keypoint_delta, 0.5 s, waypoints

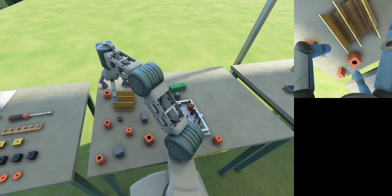R -200 529 636, -4 97 22, -98 0 -18, 82, tips 0 -50 157, 124 0 139, 0 50 157, -124 0 138. Base. Camera 653, 0 71 70, 100 0 0

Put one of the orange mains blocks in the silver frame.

R434545507501496515492495513t500500500i500500499m500500500r500500501 B500500500
